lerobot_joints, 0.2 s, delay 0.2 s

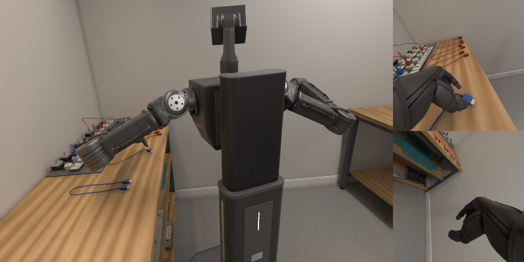R joints -43 51 60 128 80 -69 -33, 352 -453 137, 24 -19 -95, 85 51 11, 16, tips 13 19 104, 13 60 105, 5 37 62, -8 34 55, -18 33 50. L joints -21 66 11 122 72 -47 32, 425 298 50, -1 -48 -88, -100 0 1, 17, tips 12 -19 104, 13 -60 105, 5 -36 62, -8 -34 56, -18 -33 50. Torso joints 685. Base. Camera -719 385 526, 89 -29 -36, -33 -94 -6
{"right_j1.pos": -42.5, "right_j2.pos": 50.6, "right_j3.pos": 60.1, "right_j4.pos": 127.7, "right_j5.pos": 80.4, "right_j6.pos": -68.7, "right_j7.pos": -32.9, "right_grip.pos": 20, "right_thumb_x.pos": 12.5, "right_thumb_y.pos": 19.3, "right_thumb_z.pos": 104.5, "right_index_x.pos": 12.6, "right_index_y.pos": 59.7, "right_index_z.pos": 105.4, "right_middle_x.pos": 5.4, "right_middle_y.pos": 36.8, "right_middle_z.pos": 62.2, "right_ring_x.pos": -8.0, "right_ring_y.pos": 33.8, "right_ring_z.pos": 55.2, "right_little_x.pos": -18.0, "right_little_y.pos": 33.0, "right_little_z.pos": 50.0, "left_j1.pos": -21.4, "left_j2.pos": 66.0, "left_j3.pos": 10.7, "left_j4.pos": 122.1, "left_j5.pos": 72.2, "left_j6.pos": -47.1, "left_j7.pos": 31.7, "left_grip.pos": 20, "left_thumb_x.pos": 12.4, "left_thumb_y.pos": -19.1, "left_thumb_z.pos": 104.3, "left_index_x.pos": 12.8, "left_index_y.pos": -60.0, "left_index_z.pos": 105.4, "left_middle_x.pos": 5.4, "left_middle_y.pos": -36.4, "left_middle_z.pos": 62.1, "left_ring_x.pos": -8.3, "left_ring_y.pos": -33.6, "left_ring_z.pos": 55.6, "left_little_x.pos": -18.0, "left_little_y.pos": -33.1, "left_little_z.pos": 49.6, "t1.pos": 685.3, "forward.pos": 0.0, "left.pos": 0.0, "turn_left.pos": 0.0}

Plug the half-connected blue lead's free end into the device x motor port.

{"right_j1.pos": -45.1, "right_j2.pos": 55.9, "right_j3.pos": 58.2, "right_j4.pos": 126.8, "right_j5.pos": 91.7, "right_j6.pos": -69.2, "right_j7.pos": -16.0, "right_grip.pos": 20, "right_thumb_x.pos": 12.6, "right_thumb_y.pos": 19.1, "right_thumb_z.pos": 104.5, "right_index_x.pos": 12.1, "right_index_y.pos": 59.4, "right_index_z.pos": 105.3, "right_middle_x.pos": 5.3, "right_middle_y.pos": 37.0, "right_middle_z.pos": 62.2, "right_ring_x.pos": -8.1, "right_ring_y.pos": 33.8, "right_ring_z.pos": 55.3, "right_little_x.pos": -17.6, "right_little_y.pos": 33.3, "right_little_z.pos": 49.4, "left_j1.pos": -21.4, "left_j2.pos": 66.0, "left_j3.pos": 10.7, "left_j4.pos": 122.1, "left_j5.pos": 72.2, "left_j6.pos": -47.0, "left_j7.pos": 31.7, "left_grip.pos": 21, "left_thumb_x.pos": 12.2, "left_thumb_y.pos": -19.1, "left_thumb_z.pos": 104.8, "left_index_x.pos": 12.7, "left_index_y.pos": -60.0, "left_index_z.pos": 105.4, "left_middle_x.pos": 5.3, "left_middle_y.pos": -36.0, "left_middle_z.pos": 62.5, "left_ring_x.pos": -8.3, "left_ring_y.pos": -33.6, "left_ring_z.pos": 55.9, "left_little_x.pos": -17.8, "left_little_y.pos": -33.1, "left_little_z.pos": 49.5, "t1.pos": 685.6, "forward.pos": 0.2, "left.pos": -0.2, "turn_left.pos": 0.0}
